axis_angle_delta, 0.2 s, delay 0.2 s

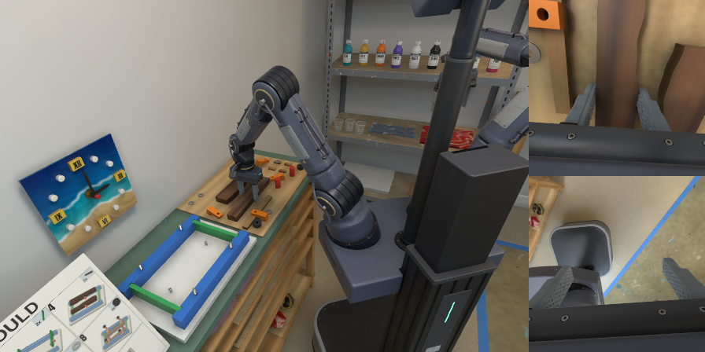R 313 -317 1135, 0 0 -100, 0 -100 0, 110. L 331 433 890, -1 0 -100, 63 77 0, 48. Base. Camera -591 507 1591, 82 -12 -56, -20 -98 -7

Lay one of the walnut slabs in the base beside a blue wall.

right rotation: 0.25 -0.97 -0.01 0.1
left position: -0.8 0.5 3.0; gripper: 3.8
base: 0.0 0.0 0.0
